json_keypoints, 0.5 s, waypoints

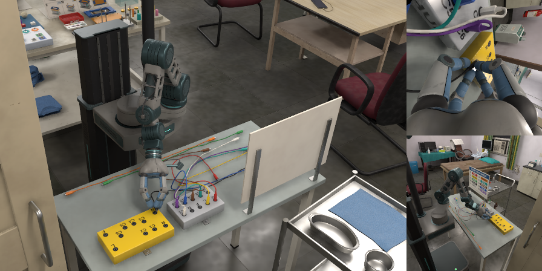R 488 -197 58, 63 -45 -63, -4 -83 56, 20, tips 0 -25 158, 14 0 158, 0 14 158, -10 0 156. Base. Camera 1521 -891 1289, -60 53 -60, 63 77 5
{"arm": {"points": [412.0, -143.1, 133.6, 488.9, -180.4, 47.0, 487.4, -213.4, 69.1], "thumb": [0.0, -25.0, 158.3], "index": [13.9, 0.0, 158.0], "middle": [0.0, 13.8, 158.0], "ring": [-9.5, 0.0, 155.5]}, "base": [0.0, 0.0, 0.000]}

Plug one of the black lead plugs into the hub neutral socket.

{"arm": {"points": [407.2, -135.0, 149.0, 483.8, -176.2, 65.5, 483.2, -197.0, 78.9], "thumb": [0.0, -21.8, 157.0], "index": [12.2, 0.0, 157.6], "middle": [0.0, 6.2, 157.4], "ring": [-6.3, 0.0, 156.7]}, "base": [0.0, 0.0, 0.001]}
